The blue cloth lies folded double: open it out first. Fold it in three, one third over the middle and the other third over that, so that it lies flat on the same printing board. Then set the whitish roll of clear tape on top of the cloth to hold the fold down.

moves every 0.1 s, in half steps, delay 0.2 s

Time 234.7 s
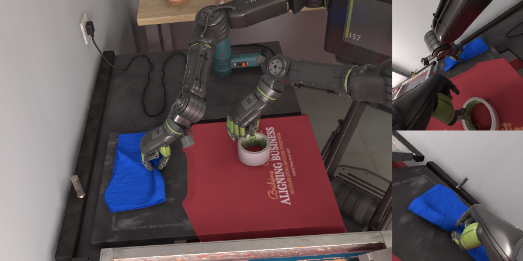C541 R452729470492600499401492488000t516540622i516560625m506545562r490543556l478541551e497660547 L514708479500600500595500530022t515479624i515428626m506456574r490460566l478461560e596642438

L499508502e497516503
Re502506496 L494524508e493540506
L491536511e494556508
L491542509e495560511
L494544508501498498500e496560514
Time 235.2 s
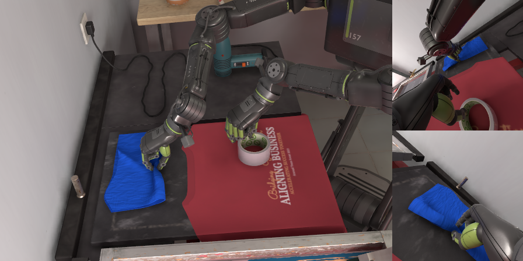C541 R452729470492600499401492488000t516540622i516559625m506545562r490543556l478541551e498660547 L513712480500600500595500530022t515479624i515428626m506456574r490460566l478461560e595646438

L496542505e501558512
Rt500508497 L501538503e505554509
L502528501e506540507
L503518499e505524504
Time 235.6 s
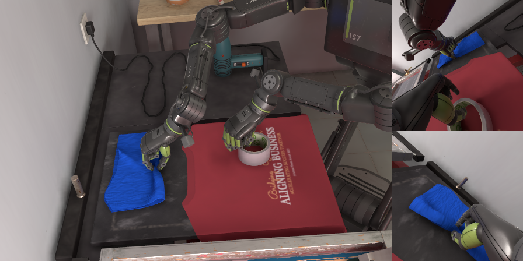C541 R452729470493600499401492488000t516540622i516559625m506545562r490543556l478541551e497661547 L511722482501600500595499531022t515479624i515428626m506456574r490460566l478461560e595662441

L502506501
hold
L502498501
Lt500495500i500507500
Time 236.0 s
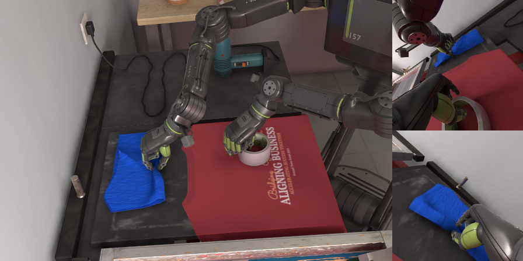C541 R452729470493600499401492488000t516540622i516559625m506545562r490543556l478541551e498660547 L511725482501600500595499531022t515479624i515428626m506456574r490460566l478461560e595665442

hold
Lt500495500i500507500
Lt500496500i501507500
Lt500496500i501507500
Lt500496500i501507500
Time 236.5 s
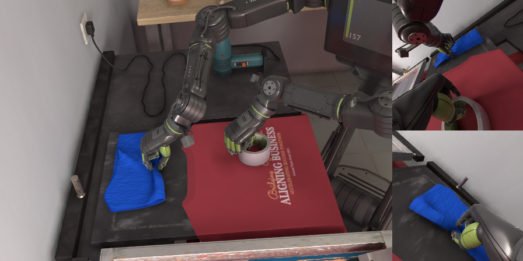C541 R452729470493600499401492488000t516540622i516558625m506545562r490543556l478541551e498660547 L511725482501600500595499531014t515474624i515434626m506456574r490460566l478461560e595665442

Lt500495500i501507500
Lt500495500i501507500
Lt500495500i501507499
Lt500495500
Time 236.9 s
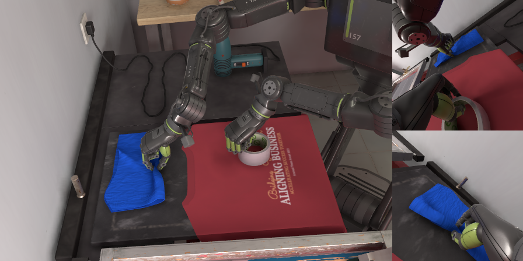C541 R452729470493600499401492488000t516540622i516558625m506545562r490543556l478541551e498660547 L511725482501600500595499531004t515469624i516443626m506456574r490460566l478461560e595665442

Lt500495499i500507498
Lt501485494i502517493m500500497r500500497l501500498
Lt503475489i505527487l501500497
Lt503472488i506530485m500500497r500500497
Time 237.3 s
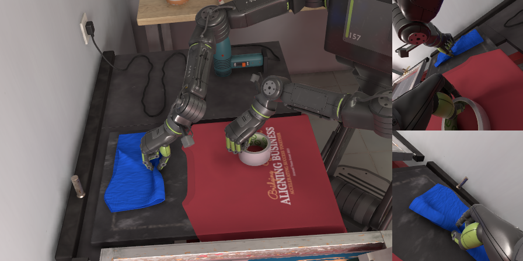C541 R452729470493600499401492488000t516540622i516559625m506545562r490543556l478541551e498660547 L511725482500600500595499531000t515466625i516446626m506456574r490460566l478461560e595665442

Lt504471488i506528486m500500497r500500497l501500497
Lm500500497r500500497
Lm500500497r500500497l501500498
Lm500500497r500500497l500500498
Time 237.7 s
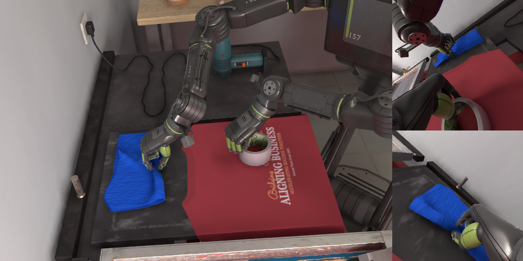C541 R452729470493600499401492488000t516540622i516558625m506545562r490543556l478541551e498660547 L511725482500600500595499531000t515466624i517448626m506456570r490460562l479461556e595665442

hold
L504486500m500500497r500499497l500500498e503502497
L508468497e506498492
R515502500i502488496 L525462494m500500497l500499498
